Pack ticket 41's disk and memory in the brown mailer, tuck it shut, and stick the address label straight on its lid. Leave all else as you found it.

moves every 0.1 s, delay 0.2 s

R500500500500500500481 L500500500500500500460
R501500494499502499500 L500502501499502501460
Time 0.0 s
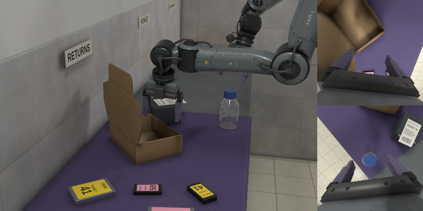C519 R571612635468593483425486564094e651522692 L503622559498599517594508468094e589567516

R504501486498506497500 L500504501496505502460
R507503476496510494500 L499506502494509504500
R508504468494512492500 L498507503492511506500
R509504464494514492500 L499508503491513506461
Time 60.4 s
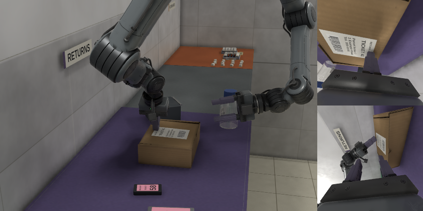C519 R547624578401517500517598496051e626551619 L499642586507591541402498521000e475556486

L512469479500500500540e492493479
L515472475500500500530
L516474473
L515476475
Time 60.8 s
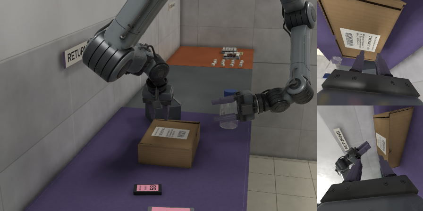C519 R547624578401517500517598496051e626551619 L503629579507591541402497521042e472554479

L511482481
L507488488
L504494494
hold
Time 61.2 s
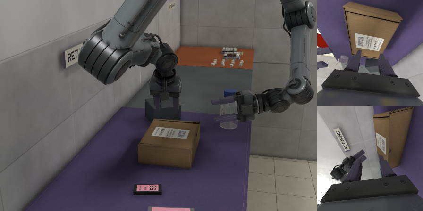C519 R547624577401517500517598496051e626551619 L508620570507591541402498521050e472552470

hold
hold
hold
hold
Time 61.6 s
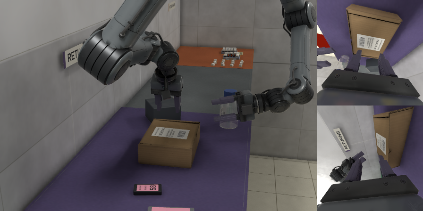C519 R547624578401517500517599496051e626551619 L509619569507591541402498521050e472552468

hold
hold
hold
hold
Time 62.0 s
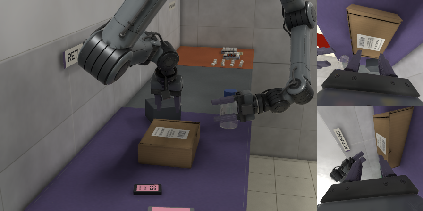C519 R547624578401517500517598496051e626551619 L509619569507591541402498521050e472552468

hold
hold
hold
hold
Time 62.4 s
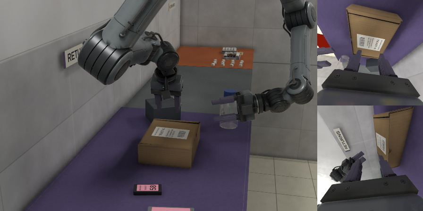C519 R547624578401517500517598496051e626551619 L509619569507591541402498521050e472552468

done
